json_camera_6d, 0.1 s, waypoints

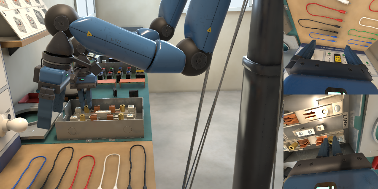R -214 39 1076, 3 94 34, -100 3 2, 16. L -220 49 677, -21 93 29, 2 30 -95, 94. Base. Camera 475, -3 -94 -35
{"right": {"position": [-0.214, 0.039, 1.076], "rotation": [-0.006, 0.345, -0.939, -0.999, 0.030, 0.017], "gripper": 0.016}, "left": {"position": [-0.220, 0.049, 0.677], "rotation": [0.978, 0.194, 0.076, 0.015, 0.300, -0.954], "gripper": 0.094}, "base": [0.000, 0.000, 0.000]}

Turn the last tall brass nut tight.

{"right": {"position": [-0.215, 0.038, 1.076], "rotation": [-0.631, 0.287, -0.721, -0.775, -0.194, 0.602], "gripper": 0.000}, "left": {"position": [-0.220, 0.049, 0.676], "rotation": [0.978, 0.192, 0.077, 0.015, 0.303, -0.953], "gripper": 0.094}, "base": [0.000, 0.000, 0.000]}
